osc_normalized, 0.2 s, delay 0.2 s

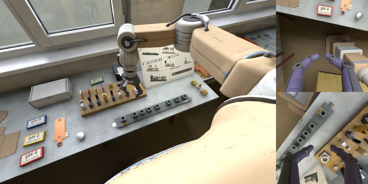R 419 -248 143, 0 0 -100, 89 46 0, 46, tips 0 -32 146, 0 31 147. L 274 326 249, -1 1 -100, 0 -100 -1, 14, tips 0 16 146, 0 -15 147. Base. Head -35 51. Camera 76 -49 651, 51 -36 -78, -58 -82 0

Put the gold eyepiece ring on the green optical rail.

[0.005, 0.007, 0.000, -0.003, 0.002, 0.000, 0.26, 0.000, 0.000, 0.000, 0.000, 0.000, 0.000, 0.008, 0.009, -0.003, 0.000, 0.000, 0.000, 0.77, 0.000, 0.000, 0.000, 0.000, 0.000, 0.000, 0.182, 0.280, -0.094, 0.000, 0.000]
